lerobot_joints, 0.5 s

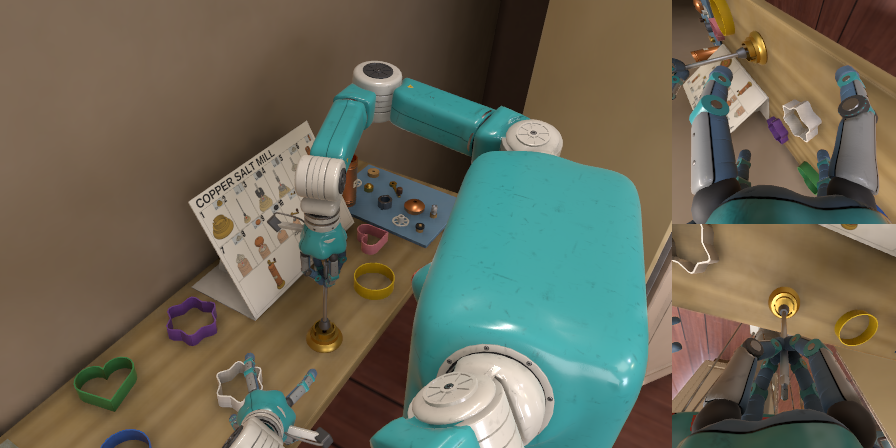R joints 90 39 -76 117 -85 85 47, 337 -69 987, -3 0 -100, -65 -76 2, 2, tips 0 -6 123, 6 0 123, 0 9 124, -9 0 124. L joints 61 77 -94 135 26 -12 72, 339 144 910, 28 -77 -58, -66 28 -70, 126, tips 0 73 123, 73 0 123, 0 -73 123, -73 0 123. Torso joints 458. Base. Camera 56 627 1697, 28 -74 -62, -93 -36 1
{"right_j1.pos": 90.2, "right_j2.pos": 38.6, "right_j3.pos": -76.1, "right_j4.pos": 117.3, "right_j5.pos": -84.7, "right_j6.pos": 85.3, "right_j7.pos": 46.7, "right_grip.pos": 1, "right_thumb_x.pos": 0.0, "right_thumb_y.pos": -5.8, "right_thumb_z.pos": 122.6, "right_index_x.pos": 6.4, "right_index_y.pos": 0.0, "right_index_z.pos": 122.9, "right_middle_x.pos": 0.0, "right_middle_y.pos": 9.2, "right_middle_z.pos": 123.5, "right_ring_x.pos": -8.9, "right_ring_y.pos": 0.0, "right_ring_z.pos": 123.6, "left_j1.pos": 61.2, "left_j2.pos": 77.1, "left_j3.pos": -93.5, "left_j4.pos": 135.5, "left_j5.pos": 25.9, "left_j6.pos": -11.5, "left_j7.pos": 71.7, "left_grip.pos": 100, "left_thumb_x.pos": 0.0, "left_thumb_y.pos": 72.7, "left_thumb_z.pos": 123.1, "left_index_x.pos": 72.8, "left_index_y.pos": 0.0, "left_index_z.pos": 123.1, "left_middle_x.pos": 0.0, "left_middle_y.pos": -72.8, "left_middle_z.pos": 123.1, "left_ring_x.pos": -72.8, "left_ring_y.pos": 0.0, "left_ring_z.pos": 123.1, "t1.pos": 457.7, "forward.pos": 0.0, "left.pos": 0.0, "turn_left.pos": 0.0}

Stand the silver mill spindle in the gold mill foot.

{"right_j1.pos": 90.1, "right_j2.pos": 38.2, "right_j3.pos": -76.0, "right_j4.pos": 115.8, "right_j5.pos": -83.7, "right_j6.pos": 85.7, "right_j7.pos": 45.5, "right_grip.pos": 0, "right_thumb_x.pos": 0.0, "right_thumb_y.pos": 11.2, "right_thumb_z.pos": 111.5, "right_index_x.pos": -12.6, "right_index_y.pos": 4.0, "right_index_z.pos": 110.9, "right_middle_x.pos": 0.0, "right_middle_y.pos": -17.8, "right_middle_z.pos": 104.5, "right_ring_x.pos": 17.1, "right_ring_y.pos": 4.0, "right_ring_z.pos": 104.6, "left_j1.pos": 61.2, "left_j2.pos": 77.1, "left_j3.pos": -93.5, "left_j4.pos": 135.5, "left_j5.pos": 25.9, "left_j6.pos": -11.5, "left_j7.pos": 71.7, "left_grip.pos": 100, "left_thumb_x.pos": 0.0, "left_thumb_y.pos": 72.7, "left_thumb_z.pos": 123.1, "left_index_x.pos": 72.8, "left_index_y.pos": 0.0, "left_index_z.pos": 123.1, "left_middle_x.pos": 0.0, "left_middle_y.pos": -72.8, "left_middle_z.pos": 123.1, "left_ring_x.pos": -72.8, "left_ring_y.pos": 0.0, "left_ring_z.pos": 123.1, "t1.pos": 457.7, "forward.pos": 0.0, "left.pos": 0.0, "turn_left.pos": 0.0}
